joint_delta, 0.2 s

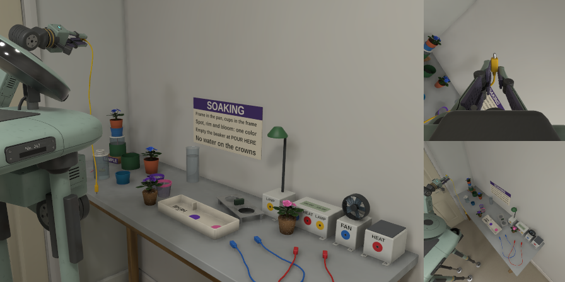R joints -90 110 19 89 90 70 105, 601 249 636, 100 -1 0, -1 -56 83, 13. Torso joints 611. Base. Camera -543 -851 603, 88 43 -23, 44 -90 0

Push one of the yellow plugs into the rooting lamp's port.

R500501500501500500499487 B500498500
